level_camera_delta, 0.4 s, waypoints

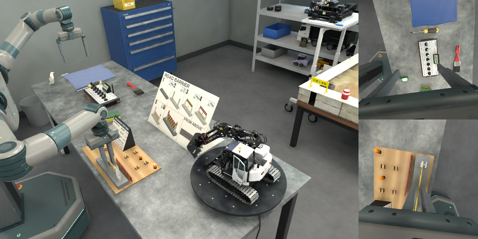R -362 809 903, 0 100 0, -79 0 -61, 19. L -666 573 1602, 0 100 0, 80 0 60, 128. Base. Camera 878, -4 55 83, 100 6 0

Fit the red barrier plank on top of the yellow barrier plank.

R500493500500500500501 L500500500 B500500500
